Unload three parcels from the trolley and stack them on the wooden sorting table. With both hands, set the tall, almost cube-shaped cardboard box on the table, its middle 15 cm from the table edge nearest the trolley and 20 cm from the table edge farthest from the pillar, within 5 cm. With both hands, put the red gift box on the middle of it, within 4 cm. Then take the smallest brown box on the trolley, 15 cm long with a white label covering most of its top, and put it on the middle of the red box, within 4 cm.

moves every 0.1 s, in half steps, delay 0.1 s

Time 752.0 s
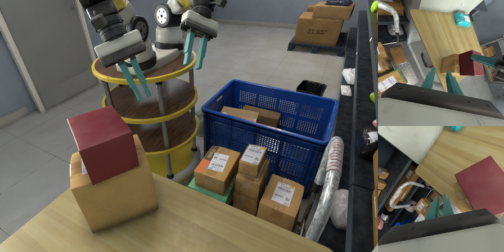C535 R469570384537586465410525465012e409480483 L500567427479577440415455472031e534503553

R584542551506520505540 L562510574512494495540
R581548551506518505540 L558512576512494495540
R576554550506518505537 L554516575511494494500
R572560551507518504500 L552518574511494494500e515490549
R569566551506516503500 L549518574511496497500
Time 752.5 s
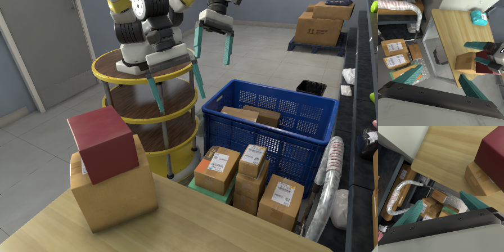C535 R494585398525590465403521485110e428478482 L518572449488585448415464462110e538496569

R567570552504516504500e571520478 L545522573511496497500
R564572552504516504500 L542522573510494495500
R559576551504516504500 L539522570510494495500
R557576551504516504500 L539524570511496497500
R557576551506516505500 L538526572511496497500
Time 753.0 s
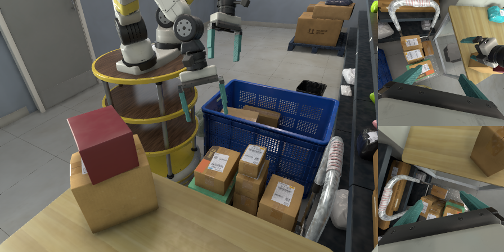C535 R510603410517593467402518499110e448483477 L530577466493589455416470455110e540493582

R558576549504516504500 L538524572510494495500e502494537
R558576549504516504500 L539522570510494495500e503496535
R559576551504514504500 L539522570510496495500e500496533
R558578549504514504500 L538524572510496495500e499494531
R555578549504516504500e582562498 L538524572511494497500e499496531
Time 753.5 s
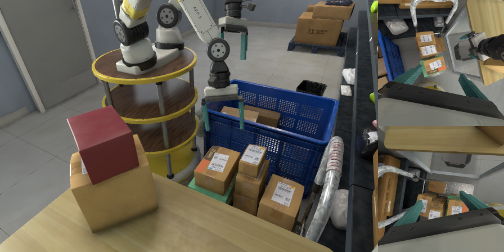C535 R527625423508595470402513515110e473494476 L541584485498593463417478449110e539490593

R555576549504516504500 L538522569511494497500e499496528
R558576549504514504500 L538522569510494495500e499498528
R558576549504514504500 L539524570510494495500
R558576549506516503500 L539524570510496495500
R558578549506516503500 L538524569511496494500
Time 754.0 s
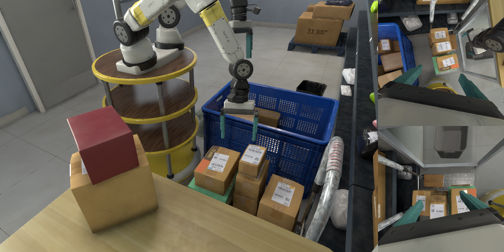C535 R544650438499597474405507531110e494511477 L553592506504596473419487442110e538488603

R558578549504514504500 L538522569511494494500
R558576549504514504500 L536522570511494497500e503504524
R555572547504514501500 L536522567510496498500e506508524
R549568541504514501500 L533520559508496497500e502504518
R540556536503510503500 L525516550507496495500e502502513
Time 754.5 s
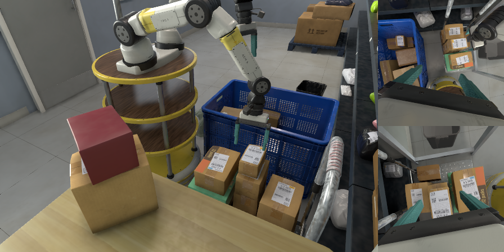C535 R560671451492598480411502545110e510535482 L564599525509598482421496438110e536487610

R530540527501508501500 L519512539505496497500e503504508
R518524516 L511506523504498498500e504504504
R507508507
R500500503501500499500 L499498501
hold
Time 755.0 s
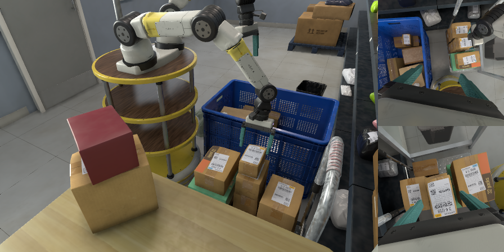C535 R566679456489598482413500549110e515548485 L568601532511598486423500437110e536487612

hold
hold
R499498499
R497498497 L497500497
hold
hold
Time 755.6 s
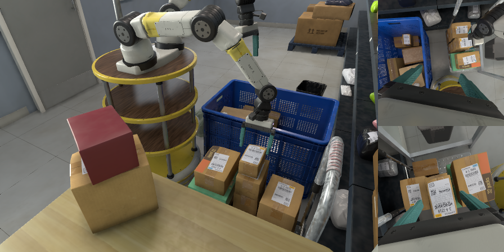C535 R566679456490598482413500550110e515548484 L568601532511598486423500437110e536487612

hold
R497516500
R497534500 L497498500
R499548499
R499556499
R496556499
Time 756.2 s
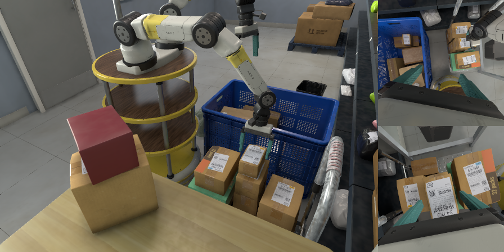C535 R566688456490598482413500550110e516554485 L568601532511598486423500437110e536487612

R496550499e500558500
R497540500e499552501
R497534500e500544503
R497526500497500500500e499538504
R497520500e499532501
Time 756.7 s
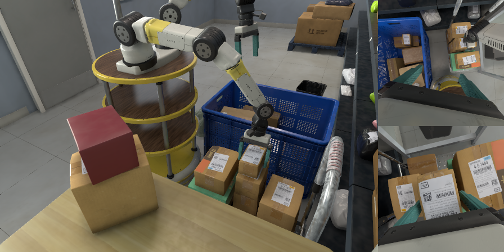C535 R566699455490598482413500550110e516567485 L568601532511598486423500437110e536487612

R500510500e499520501
Re499510501
hold
R499496501501500499496
hold
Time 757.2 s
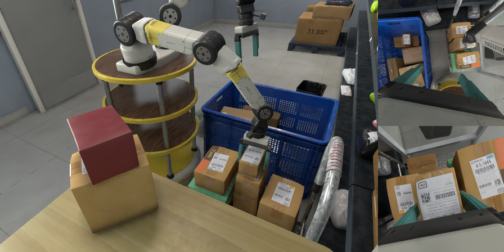C535 R566702455489598481413500550110e516570486 L568601532511598486423500437110e536487612

R497498500500500500500
hold
hold
R499498501500500500496
hold
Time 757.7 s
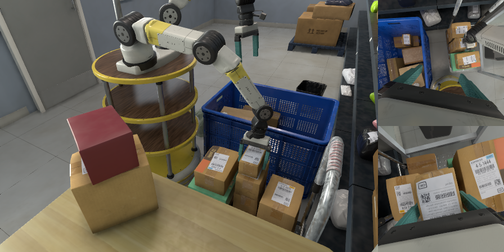C535 R566702455489598482413500550102e516570485 L568601532511598486423500437110e536487612

R497498500500500500496
hold
R499498499500500500496
hold
R499498501500500500496
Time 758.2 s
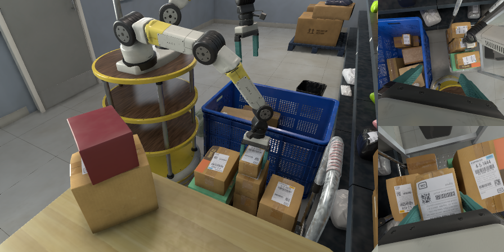C535 R566702455489598482413500550094e516570485 L568601532511598486423500437110e536487612

hold
R499498501500500500496
hold
R499498501500500500496
hold
R497498500500500500496
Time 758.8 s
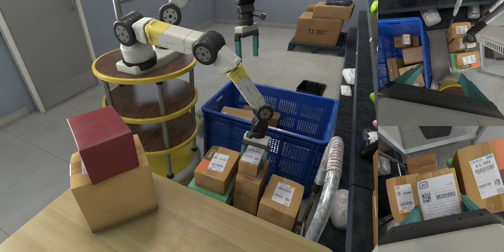C535 R566702455489598482413500550087e516570485 L568601532511598486423500437110e536487612

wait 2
R497488500
R499474501
R500460500
R500450500
R499440501
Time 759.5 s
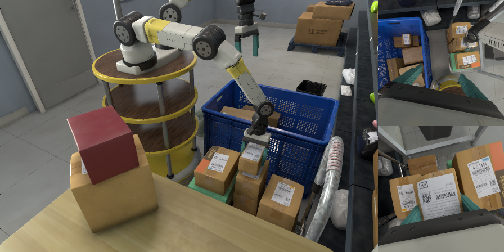C535 R566696455489598482413500550087e516565485 L568601532511598486423500437110e536487612

R499436501
R497442500
R497456500
R499476501
hold
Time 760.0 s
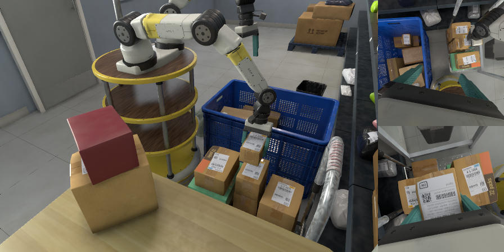C535 R566682455489598482413500550087e516551484 L568601532511598486423500437110e536487612

R499498501
hold
R497494500
R491480495500498500500
R482464490500496500500
R473444482500494500500
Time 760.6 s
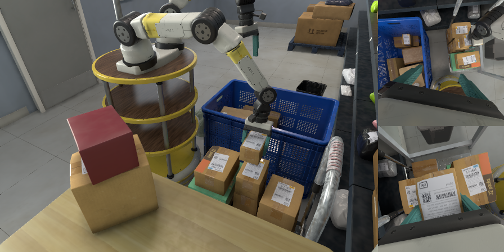C535 R565681455489598482413499549087e515549484 L568601532511598486423500437110e536487612

R466428478500492500500
R460412472500492500500e460422475
R456404471500490500500
R454402470501490501500
R456402471501490501500
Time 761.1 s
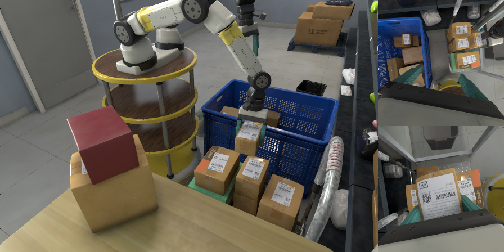C535 R556661448491598480409500542087e506528480 L568601532511598486423500437110e536487612

R456404471500490500500
R454404470500490500500e440432486
R454402470501490501500e435438485
R456402471501490501500e437442492
R456404471500490500500e438444498 L499498501
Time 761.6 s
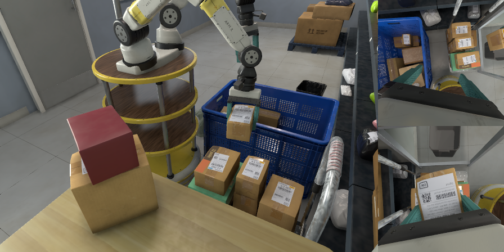C535 R544634440493598480405500532087e489506477 L567601531511598486423500437110e536487612

R456404471500488500500e436448502
R456402471500488500500e438452503
R454402470500490503500
R456404468501490501500
R457404470500490500500
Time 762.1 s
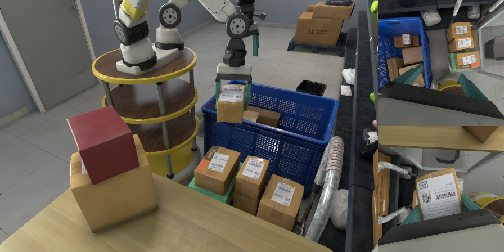C535 R532607432495598480402500522087e470490478 L567601532511598486423500437110e536487612

R454404470500490500500
R450406469500490500500
R446410465500488500500
R441416461500486500500
R437424457500484500500
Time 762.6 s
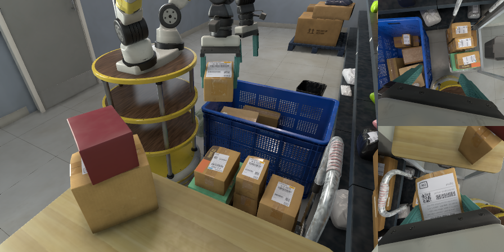C535 R519582423498598479401500511087e454480484 L568601531511598486423500437110e536487612

R431432454500484500500
R424440450499482501500
R419450446499480501500e459496498
R416460444500480500500
R413472441500480500500
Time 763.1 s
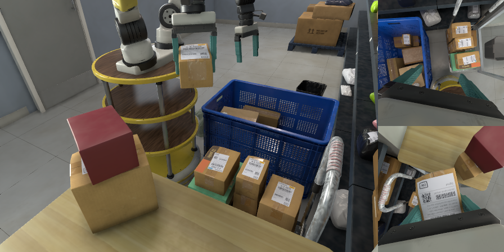C535 R499564409501598479400500494087e441475487 L568601531511598486423500437110e536487612

R412480440500478500500
R410488441500478500500
R410494441499478501500
R412498443499480501500
R416502444500480500500
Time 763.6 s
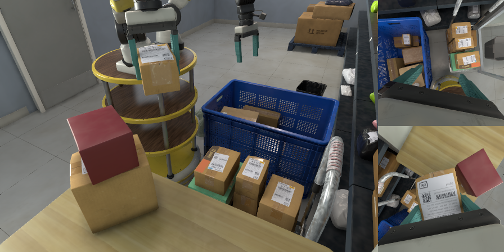C535 R475560392505598480403500474087e432477483 L567601531511598486423500437110e536487612

R419500446500480500500
R425500452499482501500
R431500457497484500500e471528466
R436502461500484500500
R440504462500486500500
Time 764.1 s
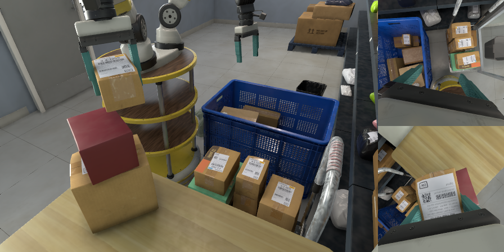C535 R454561377509598481410500457087e424484475 L567601531511598486423500437110e536487612

R452514470500490500500
R462526477499492501500
R475534486499494501500
R486538495
R494534500499498499500
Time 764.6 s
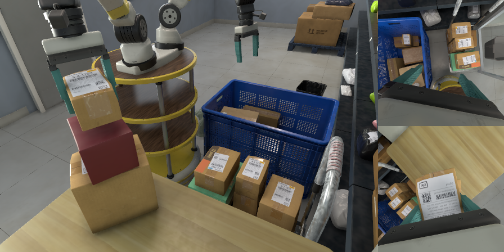C535 R442566369510598482414500448087e419491467 L567601531511598486423500437110e536487612

R497530503
R499522504500500500500
R500516503
R500506503
hold
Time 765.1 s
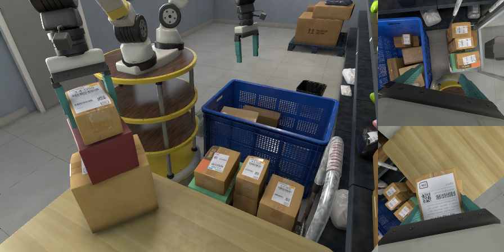C535 R441575369511598482415500448087e418492466 L567601531511598486423500437110e536487612

hold
hold
hold
R500498503500500500523
hold
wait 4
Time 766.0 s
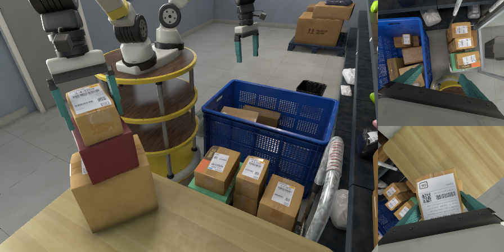C535 R441576369511598482415500448110e418492466 L567601531511598486423500437110e536487612

R497488503
R497472503
R500452503
R502432504
R499420510
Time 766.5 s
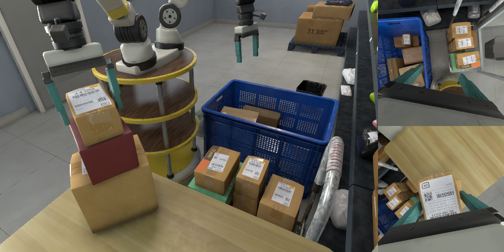C535 R441570369511598482415500448110e419491467 L567601531511598486423500437110e536487612

R497416521
R497424543
R497440567
R494456575
R495468571
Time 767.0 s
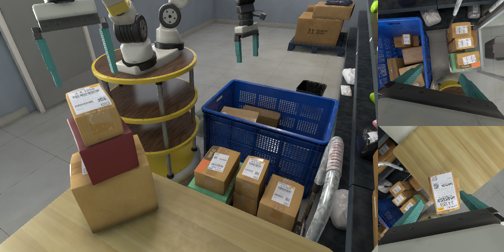C535 R441550377511598482415500448110e420483477 L567601531511598486423500437110e536487612

R496478558
R497484545
R499488528
R498494514
hold
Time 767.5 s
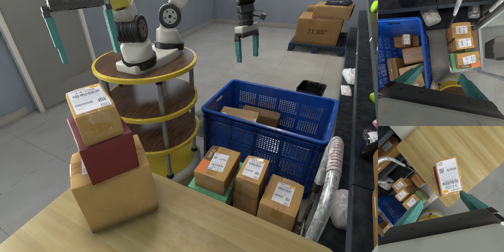C535 R440544391511598482415500448110e420474490 L567601531511598486423500437110e536487612

hold
hold
R499498501
hold
R499498504
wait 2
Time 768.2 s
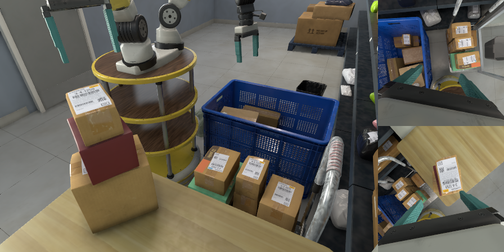C535 R440544391511598482415500448110e420474491 L567601531511598486423500437110e536487612

hold
hold
hold
hold
hold
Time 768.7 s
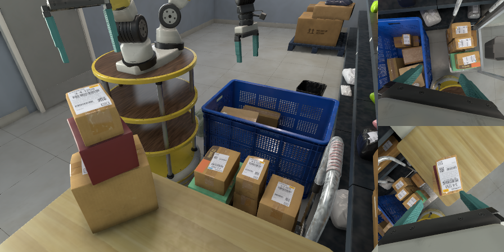C535 R440544391511598482415500448110e420474491 L567601531511598486423500437110e536487612

hold
hold
hold
hold
hold
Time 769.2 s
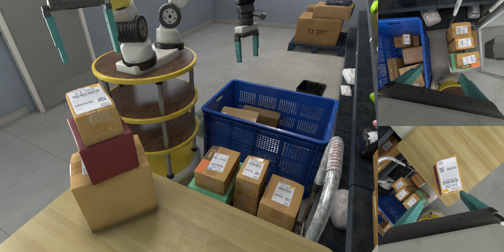C535 R440544391511598482415500448110e420474491 L567601531511598486423500437110e536487612

done
